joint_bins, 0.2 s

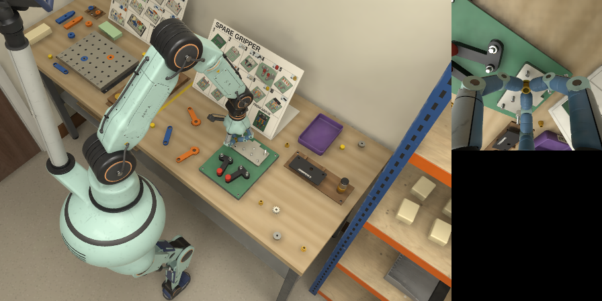R joints 17 30 117 5 28 -24, 399 -126 64, -1 1 -100, 100 5 -1, 12, tips 0 -14 133, 11 7 133, -12 7 133. Torso joints 286. Base. Camera -305 -655 1322, 43 35 -83, 64 -77 0

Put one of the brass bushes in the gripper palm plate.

129 135 127 132 122 121 0 128 128 128 128 128 128 128 128 128 128 128 128 128
